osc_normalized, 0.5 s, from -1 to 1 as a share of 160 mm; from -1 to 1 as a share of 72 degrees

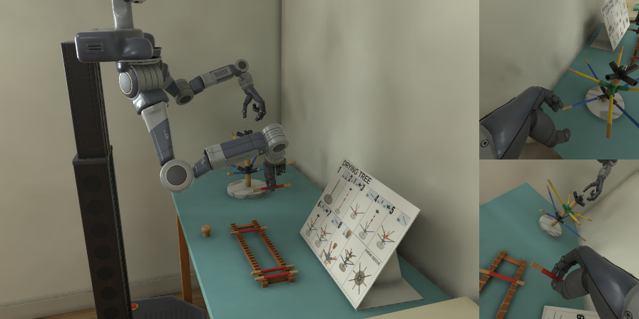R 474 -198 178, 11 5 -99, 12 99 7, 5, tips 15 36 124, 24 56 126, 6 56 125, -10 42 56, -22 42 51. L 523 394 280, -31 -19 -93, -86 48 19, 43, tips 15 -18 125, 24 -76 125, 6 -76 125, -10 -40 66, -21 -39 60. Base. Camera 158 -1484 718, 15 94 -32, 99 -17 -3

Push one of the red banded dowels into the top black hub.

[0.260, 0.553, 0.381, -0.037, -0.063, -0.133, 1.00, 0.000, 0.000, 0.000, 0.000, 0.000, 0.000, 0.000, 0.000, 0.000, 0.000, 0.000, 0.000, 0.000, 0.000, 0.000, 0.000, 0.000, 0.000, 0.000, 0.000, 0.000, 0.11, 0.000, 0.000, 0.000, 0.000, 0.000, 0.000, 0.000, 0.000, 0.000, 0.000, 0.000, 0.000, 0.000, 0.000, 0.000, 0.000, 0.000, 0.000]
